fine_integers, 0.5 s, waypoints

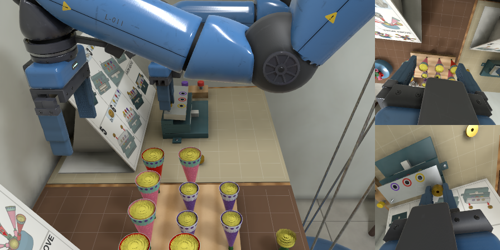R 521 -165 887, 0 1 -100, 9 100 1, 26. L 595 187 1039, 0 0 -100, 0 -100 0, 94. Base. Camera 343 629 1343, 13 -83 -55, -99 -12 -5
52114,-16517,88719,-1419,-31368,-81,2615,59547,18698,103946,-31414,0,6,9400,0,0,0

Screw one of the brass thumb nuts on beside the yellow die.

52101,-16554,88090,-1430,-31380,-86,0,59547,18700,103946,-31414,-6,-3,9400,3,2,-1
